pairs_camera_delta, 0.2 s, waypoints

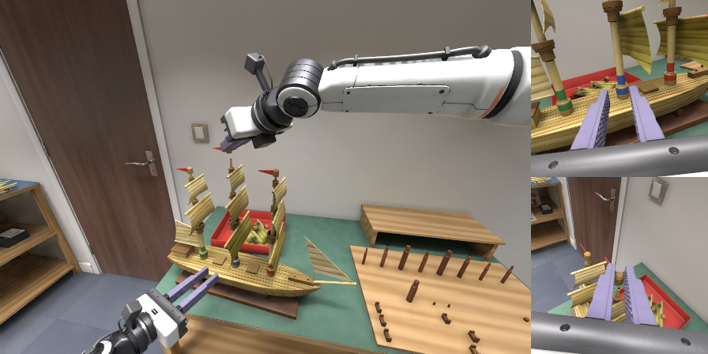R -90 -79 497, -54 17 82, 78 -24 57, 14. L -159 278 567, 56 -25 79, 83 22 -51, 30. Base. Camera 624, 0 -92 -40

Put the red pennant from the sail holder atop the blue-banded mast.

R: position x=+1 y=+5 z=+3 rotation rx=+0.0 ry=+0.2 rz=+0.1 grip=-14 | base forward=+0 left=+0 turn_left=+0.0
